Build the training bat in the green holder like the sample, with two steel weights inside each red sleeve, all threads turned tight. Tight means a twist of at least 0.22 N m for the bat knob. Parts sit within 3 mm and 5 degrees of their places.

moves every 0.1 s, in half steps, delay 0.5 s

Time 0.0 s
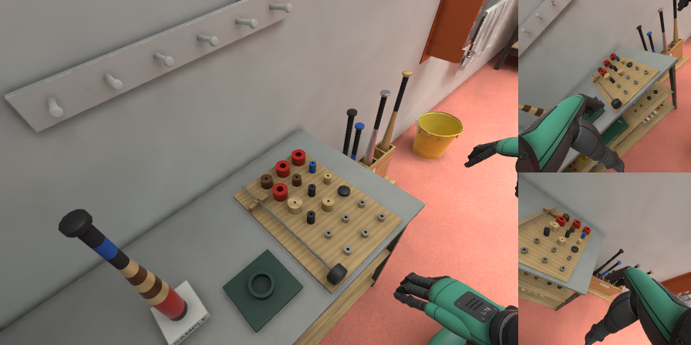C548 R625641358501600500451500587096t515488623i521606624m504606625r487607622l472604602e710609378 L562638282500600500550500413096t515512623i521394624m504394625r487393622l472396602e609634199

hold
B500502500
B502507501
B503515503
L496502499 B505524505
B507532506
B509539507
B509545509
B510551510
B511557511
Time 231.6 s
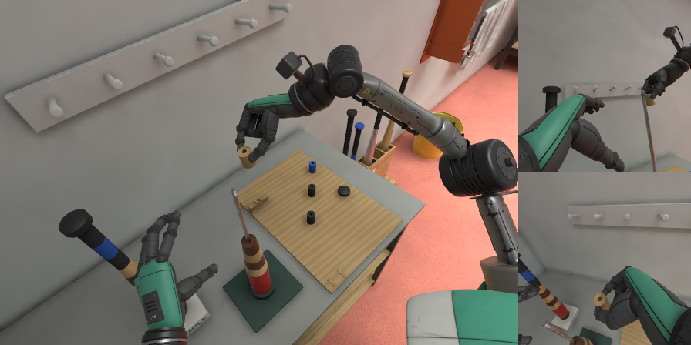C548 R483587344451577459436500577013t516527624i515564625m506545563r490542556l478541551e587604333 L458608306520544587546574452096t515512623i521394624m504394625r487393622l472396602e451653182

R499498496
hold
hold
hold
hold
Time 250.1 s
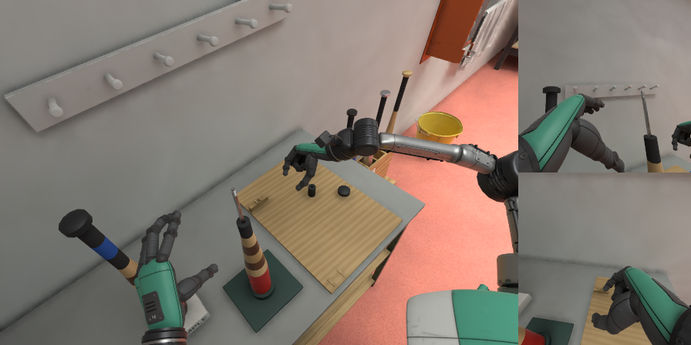C548 R508646374452584474453500588030t515516624i515578626m507544574r490540566l479539560e624630346 L458608306521544587546574452096t515512623i521394624m504394625r487393622l472396602e451653182

R532568582500512500500
R530568582500512500500
R530566580500512500500
R530564582500510500500
R530560584500508502500
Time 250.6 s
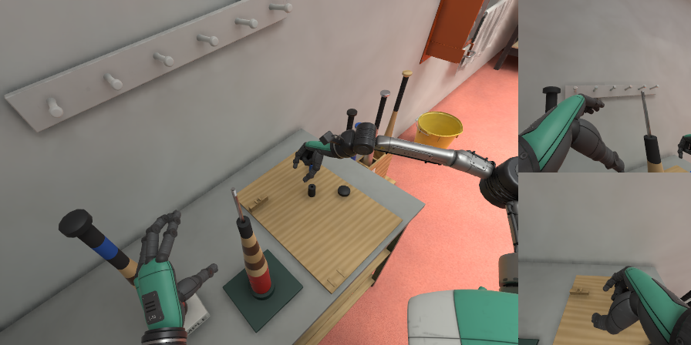C548 R516663395450584479462500593030t515516624i515578626m507544574r490540566l479539560e627636347 L458608306520544587546574452096t515512623i521394624m504394625r487393622l472396602e451652182

R531558586502508502500
R530554584502506500500
R526542571
R519528552
R511514531
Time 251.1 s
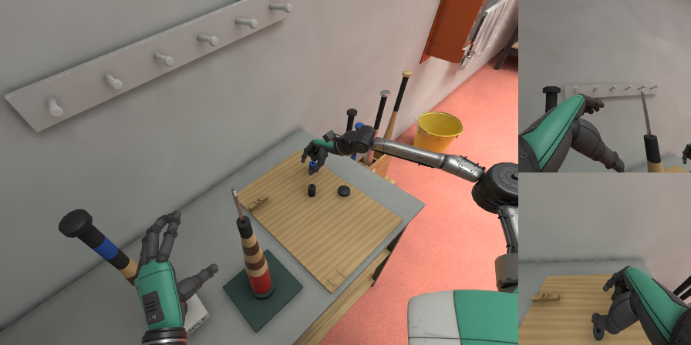C548 R524680417448584483470501595030t515516624i515578626m507544574r490540566l479539560e624642348 L458608306520544587546574452096t515512623i521394624m504394625r487393622l472396602e451652182

R507506515
hold
hold
hold
hold
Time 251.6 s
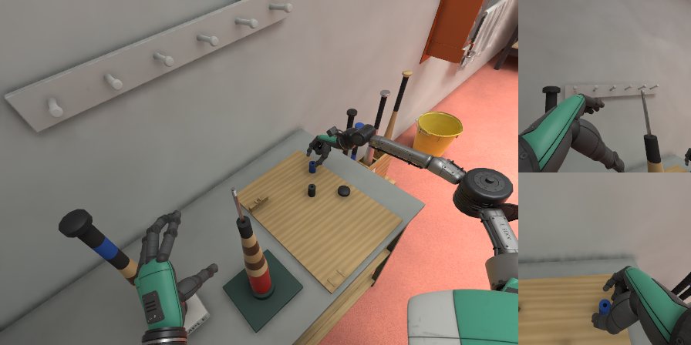C548 R530690432448584485473500596030t515516624i515578626m507544574r490540566l479539560e616648350 L458608306520544587546574452096t515512623i521394624m504394625r487393622l472396602e451652182

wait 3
R502514498t499505500i500494500
R503528495
R505536495t500505500i500494500
R503530495t500504500i500493500
R501524496t500504500i500493500
R500518498t500504500i500493499
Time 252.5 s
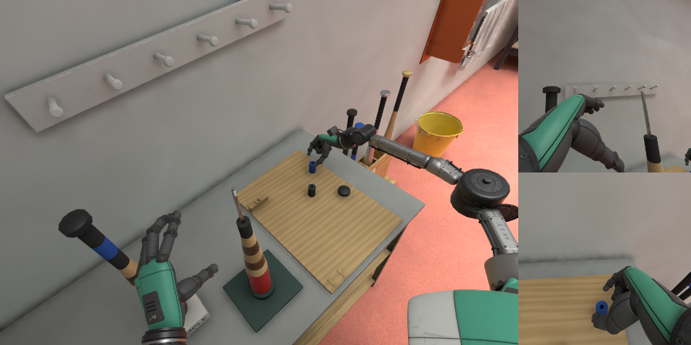C548 R531690433448584485473500596029t515516624i515578626m507544574r490540566l479539560e616648350 L458608306521544587546574452096t515512623i521394624m504394625r487393622l472396602e451652182

Rt500504500i500493500e498496500
Rt500504500i500494500
Rt500504500i500500499
Rt500506499i501494498
Rt501512497i502487496m500500497r500500497l500500498
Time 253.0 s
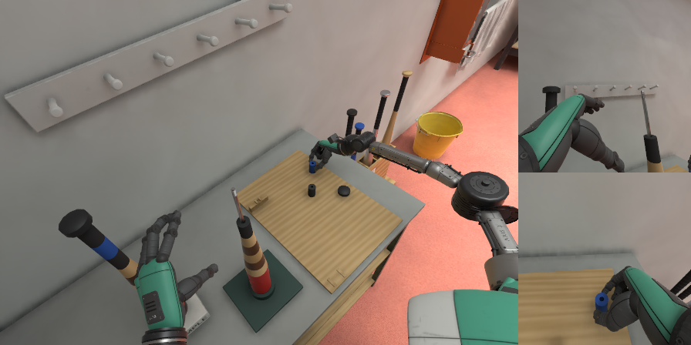C548 R531698432448584485473500596017t515523624i515567626m507544574r490540566l479539560e617651350 L458608306520544587546574452096t515512623i521394624m504394625r487393622l472396602e451652182

Rt502516495i503481494l501500497
Ri503483494m500500497r500500497
Rt502518495i503482494m500500497r500500497l501501497
Rm500500497r500500497
Rm500500497r500500497l500500498
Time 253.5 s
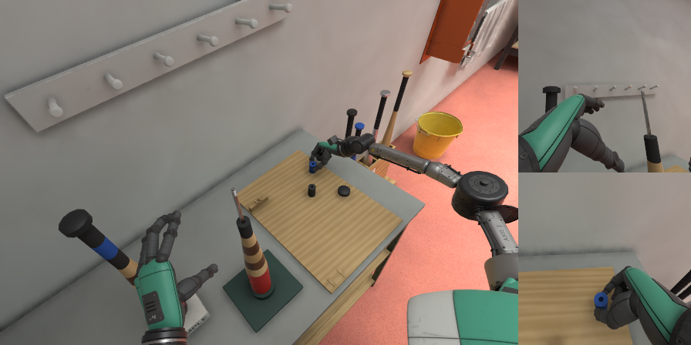C548 R531699432448584485473500596012t515527625i515563625m507544574r490540566l479539560e617650350 L458608306520544587546574452096t515512623i521394624m504394625r487393622l472396602e451652182

R500496500i503483494m500500497r500500497l500500498
R500476498
R500452498t501518495m500500497r500501497l500501498
R497422492
R491402481500498500500
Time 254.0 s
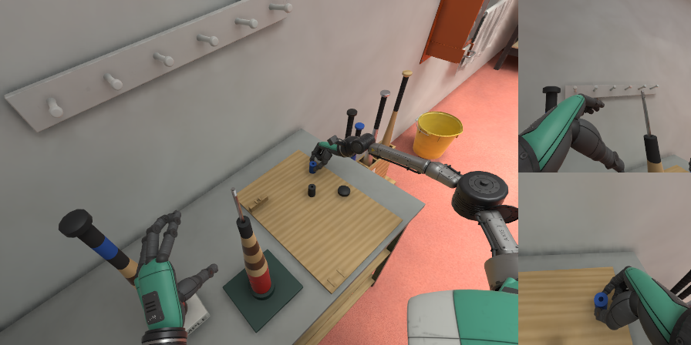C548 R531699432448584485473500596011t515527624i515561625m507544568r490540561l479540555e617650350 L458608306521544587546574452096t515512623i521394624m504394625r487393622l472396602e451652182

R484396466500496500500m500501498r499501499l500501499
R478400455500494500500
R470408444500492500500
R465414435500490500500t502518495r500502499
R462420429500490500500e503468495
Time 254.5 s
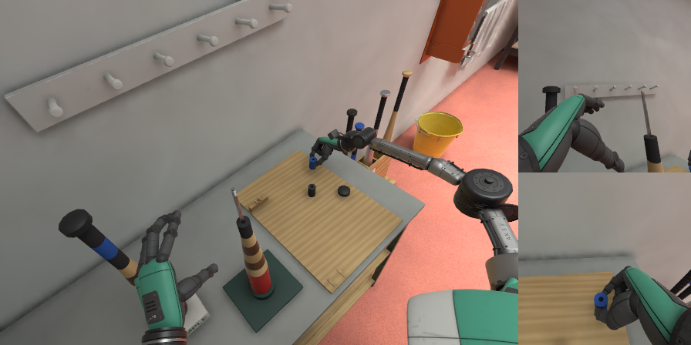C548 R531688431448584485473500596011t515527624i516561625m507544564r490541557l479540552e619645350 L458608306521544587546574452096t515512623i521394624m504394625r487393622l472396602e451652182

R464420429500490500500e497464496
R464420429500490500500e493464497
R464420429498490500500
R462422429498490500500
R462420431500488500500
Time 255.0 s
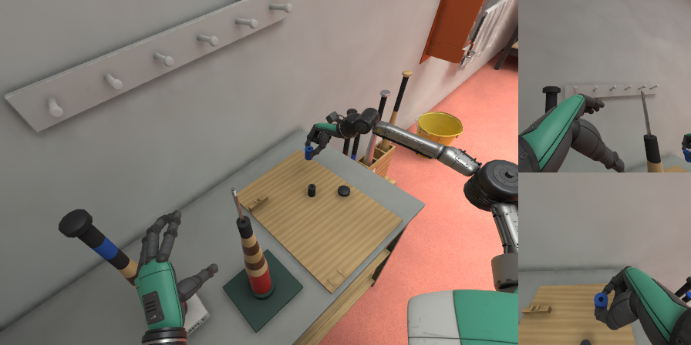C548 R524664418449584482467500594011t515527624i516561625m507545563r490543556l478541551e621637348 L458608306521544587546574452096t515512623i521394624m504394625r487393622l472396602e451652182

R462420431500488500500
R462420431500490500500
R462422429500490498500
R464422429500490500500
R464420431500490500500e465456486
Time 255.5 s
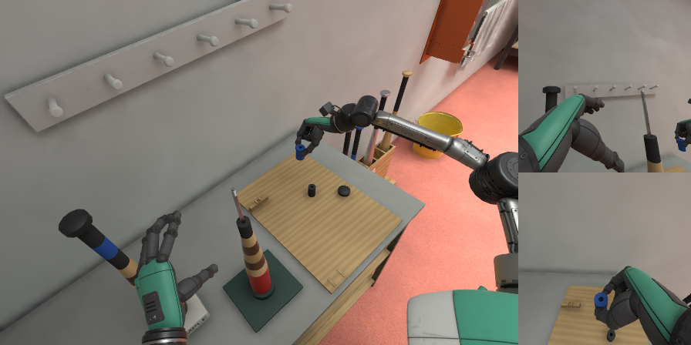C548 R514644400450584478459500591011t515527624i516561625m507545563r490543556l478541551e619629347 L458608306521544587546574452096t515512623i521394624m504394625r487393622l472396602e451652182

R462420431500490500500
R462420431500490500500
R462422431500490500500
R462422431500490500500
R462420429500490500500
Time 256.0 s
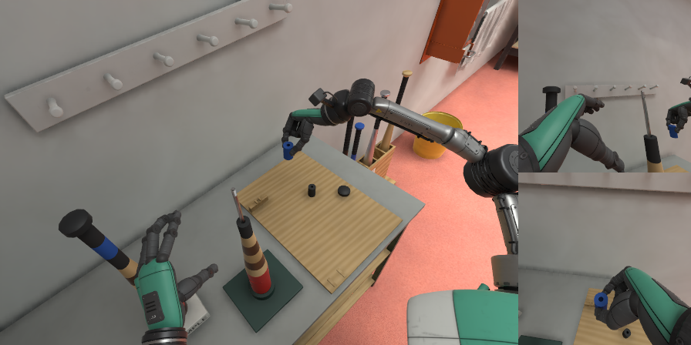C548 R504624382452584473451500587011t515527624i516561625m507545563r490543556l478541551e611620345 L458608306521544587546574452096t515512623i521394624m504394625r487393622l472396602e451652182

R462420429500492500500
R462420429500492500500
R463424427500492500500
R463430423500492500500
R466438416500494502500
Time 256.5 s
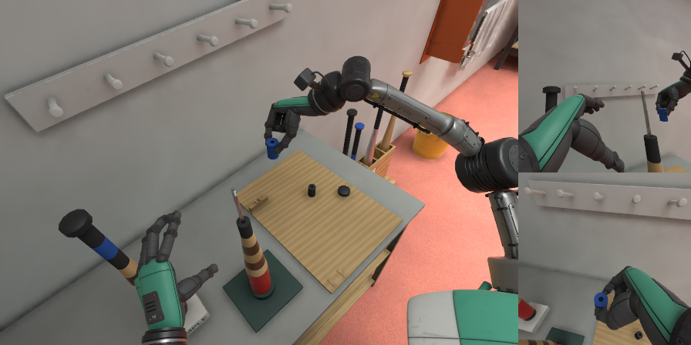C548 R494603364455584469443500582011t515527624i516561625m507545563r490543556l478541551e598609339 L458608306520544587546574452096t515512623i521394624m504394625r487393622l472396602e451652182

R469450412500496502500
R477466425t503518495
R485480446500498500500
R493490471
R498494486
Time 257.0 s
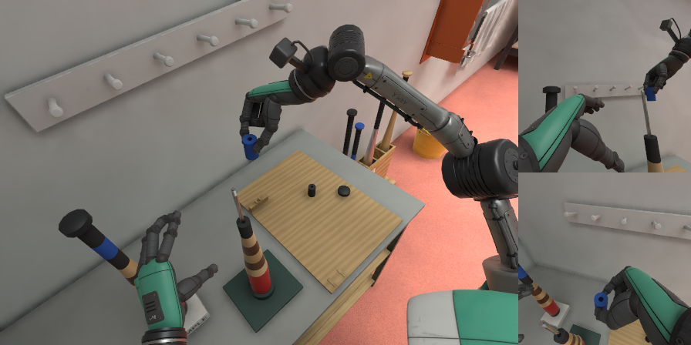C548 R485584345458584466438500578011t515527624i516561625m507545563r490543556l478541551e583599327 L458608306520544587546574452096t515512623i521394624m504394625r487393622l472396602e451652182

R499498494
hold
hold
hold
hold
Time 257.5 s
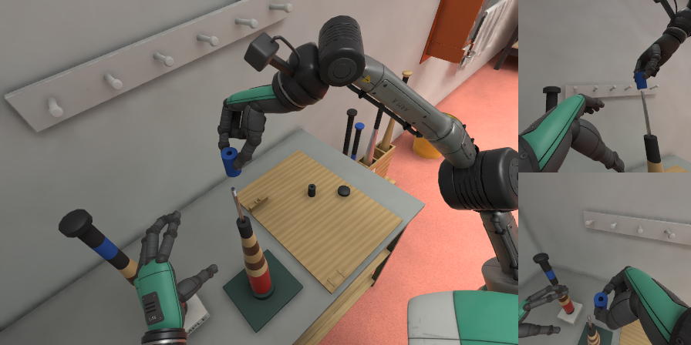C548 R480578330458584466436500577011t516527624i516561625m507545563r490543556l478541551e579595320 L458608306521544587546574452096t515512623i521394624m504394625r487393622l472396602e451652182

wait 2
R502500486
R502500473
R501498467e509490492
R501498471
R501502482
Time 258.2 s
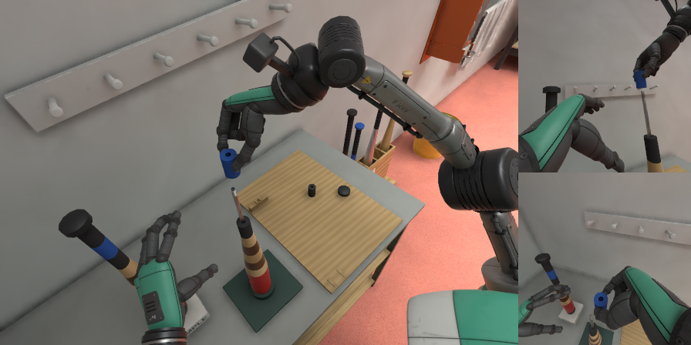C548 R480578329458584465436500577011t516527624i516561625m507545563r490543556l478541551e579595320 L458608306521544587546574452096t515512623i521394624m504394625r487393622l472396602e451652182

R501508492
R500512500
R500514502
R502514500
R502514498
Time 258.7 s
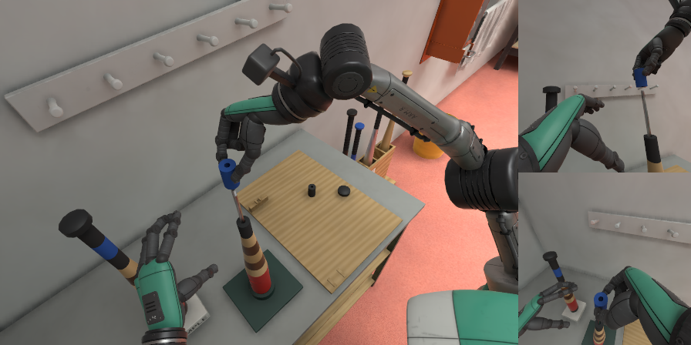C548 R480578323458584465436500577011t516527624i516561625m507545563r490543556l478541551e581594320 L458608306521544587546574452096t515512623i521394624m504394625r487393622l472396602e451653182

hold
hold
R500500500
hold
hold
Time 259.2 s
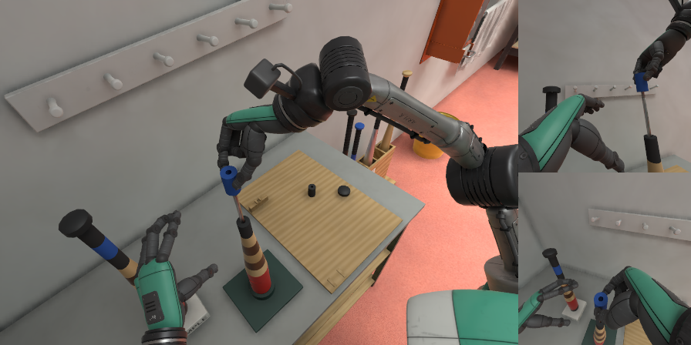C548 R480581323458584465436500577011t516527624i516561625m507545563r490543556l478541551e583595322 L458608306521544587546574452096t515512623i521394624m504394625r487393622l472396602e451653182

hold
R502518500
R502540500
R500566502
R500582502
R500584500
R500574500
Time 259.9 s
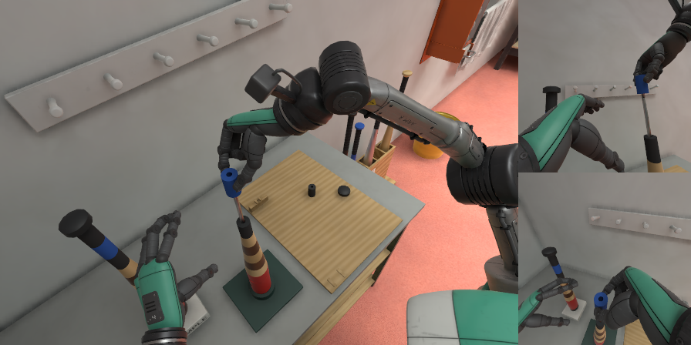C548 R480583323458584465436500577011t516527624i516561625m507545563r490543556l478541551e584596323 L458608306521544587546574452096t515512623i521394624m504394625r487393622l472396602e451652182

R502552500
R502532500e513506508
R502514498t501518495
hold
hold
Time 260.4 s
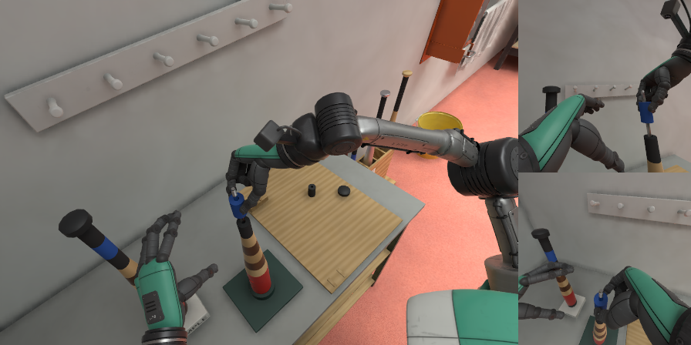C548 R479602323458584465436500577011t516527624i516561625m507545563r490543556l478541551e591602333 L458608306521544587546574452096t515512623i521394624m504394625r487393622l472396602e451653182

hold
hold
R500500500
Rt500511498i502489497
R500498500t500502500i500498500
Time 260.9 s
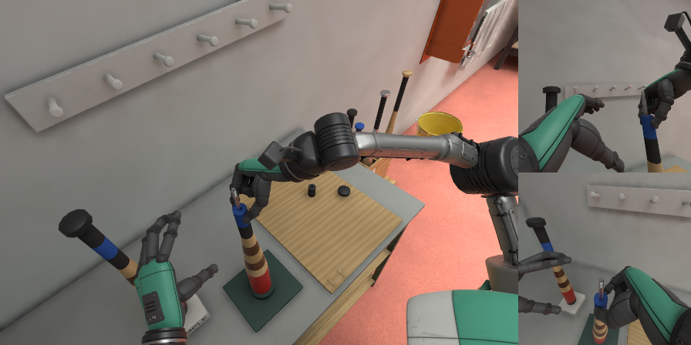C548 R480606323458584465436500577011t517527624i516561625m507545563r490543556l478541551e593603334 L458608306521544587546574452096t515512623i521394624m504394625r487393622l472396602e451653182

Rt500499500i500501500
R500498500t500498500i500501500
R507494505i500501499
R523488518t500498500i500502500
R545484539t500493500i500509500m500499503r500498502l500499502
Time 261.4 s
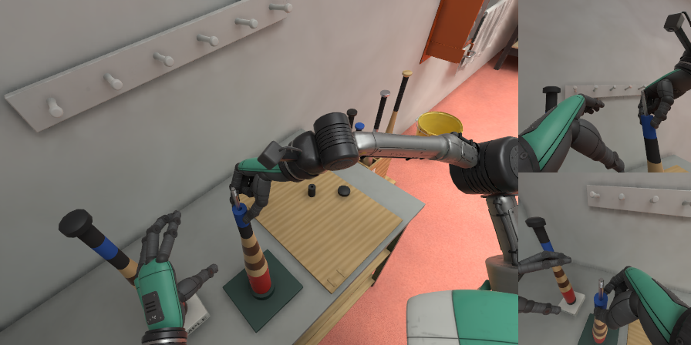C548 R480606323458584465436500577012t517527625i516563626m507545563r490543556l478541551e593603334 L458608306521544587546574452096t515512623i521394624m504394625r487393622l472396602e451653182

R565488560t499489500i500513500m500499506r500499504l500499503
R571506575500502500500t499492500r500498507l501497504
R564538579500504500500t499497500m499500506l501499505
R549568573500504500500i499502500m499500506r500500503e563544528
R538584569500504500500r500500502l500500503e557548525
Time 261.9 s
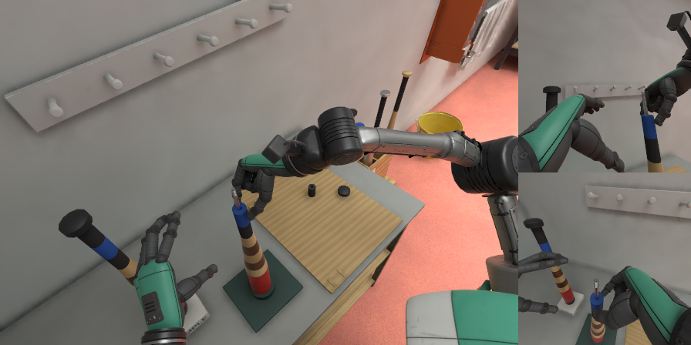C548 R484604327458584466436500577018t517523625i516567626m507545563r490543556l478541552e596604335 L458608306521544587546574452096t515512623i521394624m504394625r487393622l472396602e451653182

R534590567500504500500r500500502e554546519
R532592568500504498500l500500502
R531590566500504500500r500500502
R531590566500504500500r500499501
R531590566500504500500
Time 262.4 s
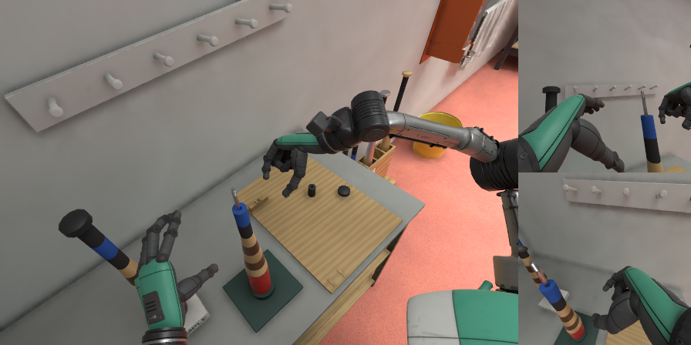C548 R498615346457584467438499579030t515515625i515578626m506544573r490541563l479539558e612614342 L458608306521544587546574452096t515512623i521394624m504394625r487393622l472396602e451652182

R531590566500506500500
R531590566
R532590568500504500500
R532590568500504500500e524532500
R532590568500506500500e520528499
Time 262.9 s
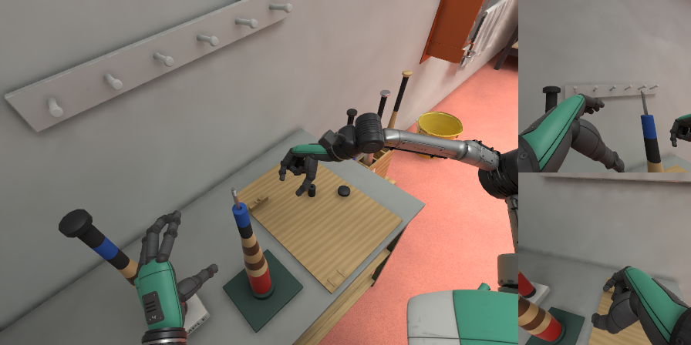C548 R507639363456584468441500581030t515515625i515578626m506544574r490540566l478539560e623627345 L458608306521544587546574452096t515512623i521394624m504394625r487393622l472396602e451652182

R532588568500506500500e514526500
R532590568
R534588569500504500500
R535584573
R532574570500504500500
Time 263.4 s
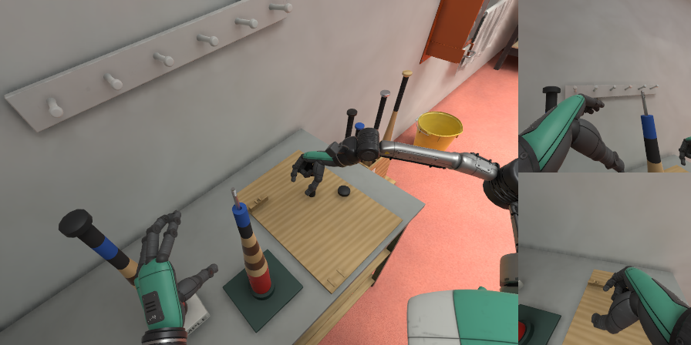C548 R515663381455584470445500583030t515515625i515578626m506544574r490540566l478539560e630636346 L458608306521544587546574452096t515512623i521394624m504394625r487393622l472396602e451652182

R526556559
R519536541
R510518523
R506508509
hold
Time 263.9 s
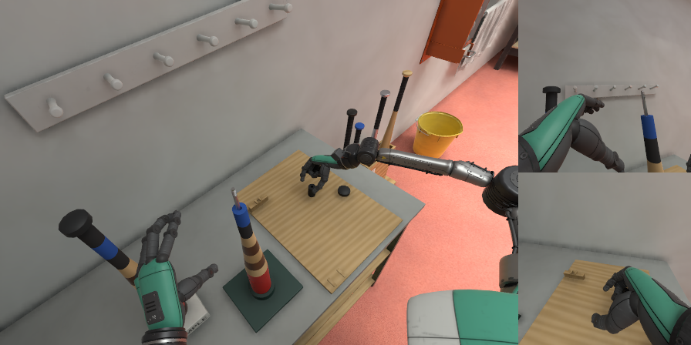C548 R523685399454584471447500585030t515515625i515578626m506544574r490540566l478539560e631644346 L458608306520544587546574452096t515512623i521394624m504394625r487393622l472396602e451652182

hold
hold
hold
hold
hold
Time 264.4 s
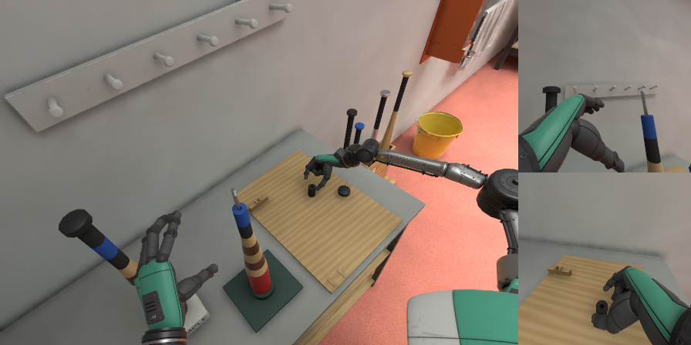C548 R526690405454584472448500585030t515515625i515578626m506544574r490540566l478539560e630646347 L458608306520544587546574452096t515512623i521394624m504394625r487393622l472396602e451652182

hold
R502516500t499505500i500495500
R502532498i500494500
R502538498t500505500i500494500
R502532498t500505500i500494500
R502526498t500505500i500494500
R502520498t500505500i500493500
R500508500500500502500t500505500i500493500
R500502500t500505500i500493500
Rt500503500i500498500
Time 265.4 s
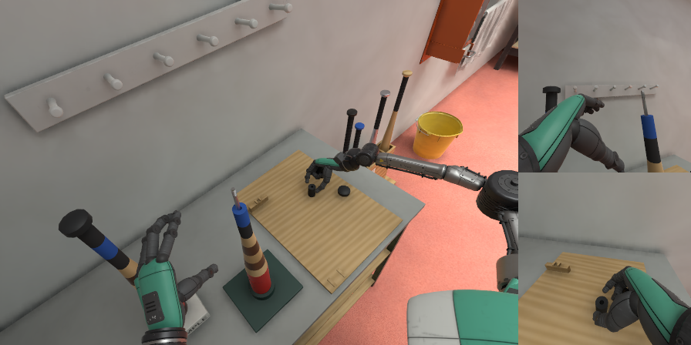C548 R527696405454584472448500585022t515521625i515572626m506544574r490540566l478539560e630648347 L458608306521544587546574452096t515512623i521394624m504394625r487393622l472396602e451652182

Rt500507498i501492497l501500499
Rt501513496i502485495m500500497r500500497l501500497
Rt502518494i503481493
Ri503483494m500500497r500500497l501500497
Rt502518495i503482494m500500497r500500497l501500497
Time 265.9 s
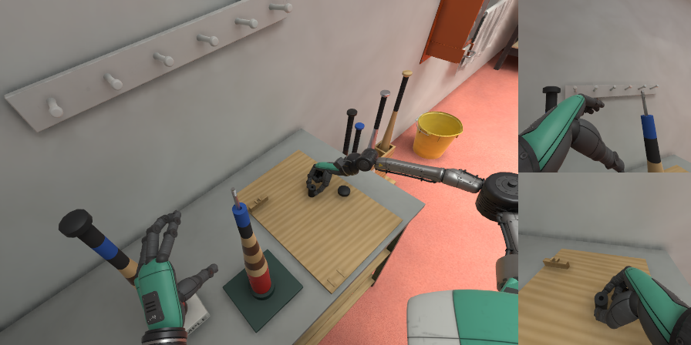C548 R527699405453584472448500585013t515527625i515565626m506544574r490540566l478539560e630649347 L458608306520544587546574452096t515512623i521394624m504394625r487393622l472396602e451652182

Rm500500497r500500497
Rm500500497r500500497l500500498
R500496500m500500497r500501497l500500498
R500476500
R500448498m500500497r500501498l500501498
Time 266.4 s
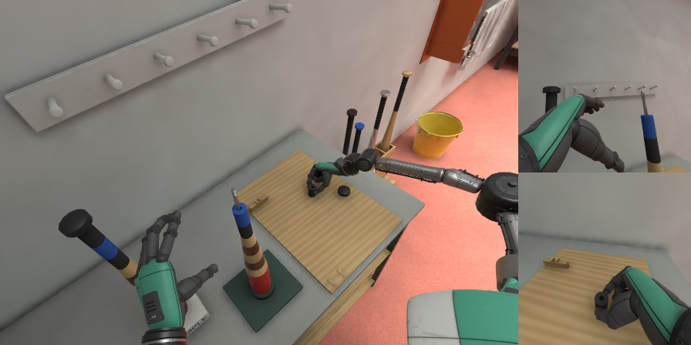C548 R527700405453584472448500585010t515528624i515563625m506544571r490540562l479539556e630649347 L458608306521544587546574452096t515512623i521394624m504394625r487393622l472396602e451652182

R497418492e506470497
R489396486500498500500m500500497r499501499e500460498
R482388475e498464498
R473392462500496498500m500501499r500501499l500501499e492466499
R468402453
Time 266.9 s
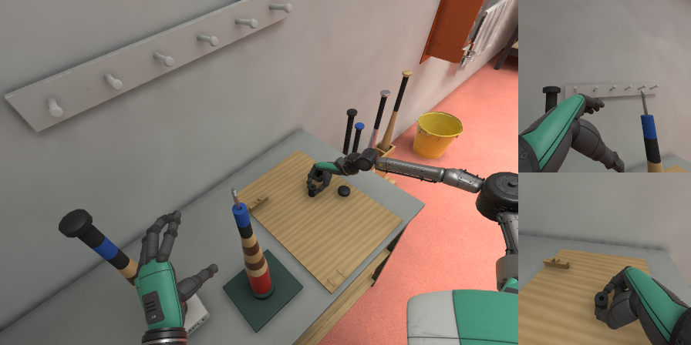C548 R527697405453584472448500585011t515528624i515563625m506544566r491540558l479539553e630648347 L458608306521544587546574452096t515512623i521394624m504394625r487393622l472396602e451652182

R463402447500496500500
R462406441500496500500r499502499l500501500
R462404441500496500500
R462406443500496500500
R462408443500496500500
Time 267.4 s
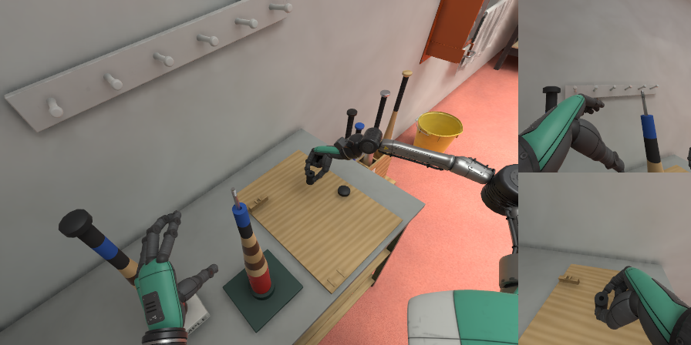C548 R522671398454584471446500584011t515528624i515563625m506545563r490542557l478541551e629639346 L458608306521544587546574452096t515512623i521394624m504394625r487393622l472396602e451652182

R460406444500496500500e463454496
R460406444500496500500e460448492
R460406444500496500500
R460406444500496500500
R462406443500496500500
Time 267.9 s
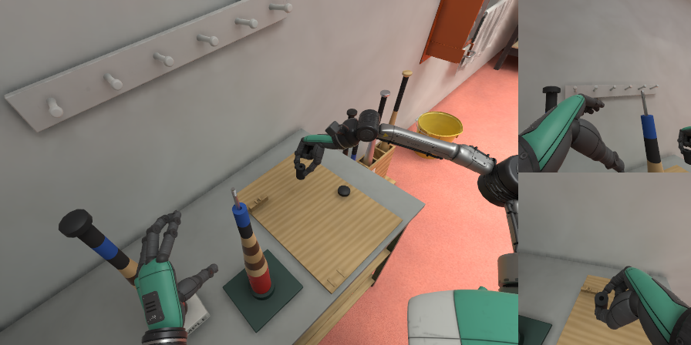C548 R512647384455584469444500583011t515528624i515563625m506545563r490543556l478542551e623630347 L458608306520544587546574452096t515512623i521394624m504394625r487393622l472396602e451652182

R462406443500496500500
R460406444500496500500
R460406444500496500500
R460406442500496500500
R460406442500496500500e438446454
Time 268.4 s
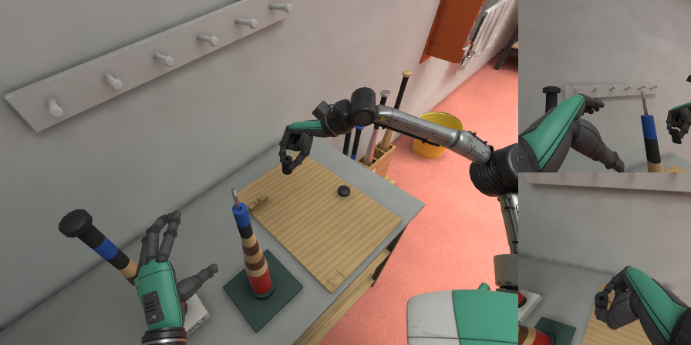C548 R502623369456584468441500581011t515528624i515563625m506545563r490543556l478542551e612618344 L458608306520544587546574452096t515512623i521394624m504394625r487393622l472396602e451652182

R460408440
R461412436500498502500
R461426423
R464440417500498500500
R471460424
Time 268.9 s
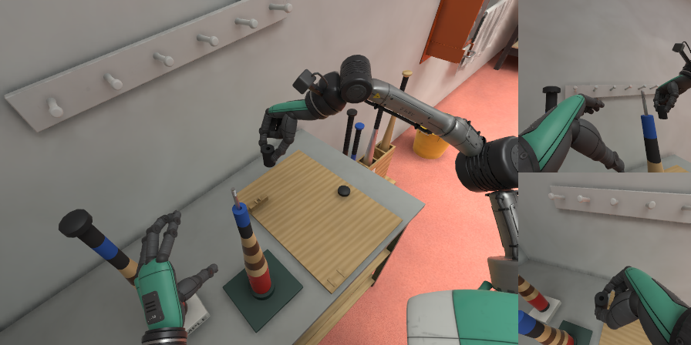C548 R492599355458584466438501578011t515528624i515563625m506545563r490543556l478542551e596605336 L458608306520544587546574452096t515512623i521394624m504394625r487393622l472396602e451652182

R480476442
R490490467
R498494486
hold
hold
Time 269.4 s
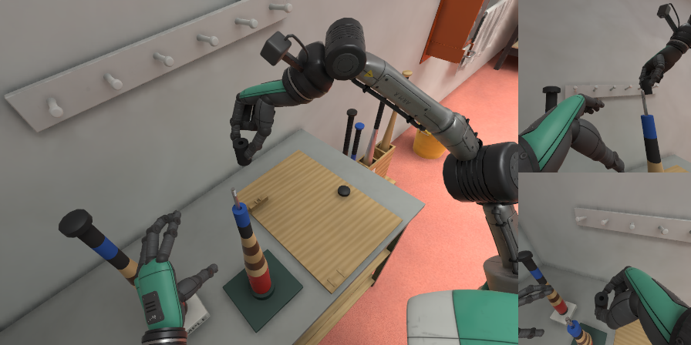C548 R482580336458584465436500577011t515528624i515563625m506545563r490543556l478542551e581595322 L458608306520544587546574452096t515512623i521394624m504394625r487393622l472396602e451652182

R500500500
Rt503518495i503483494
hold
hold
R501500484
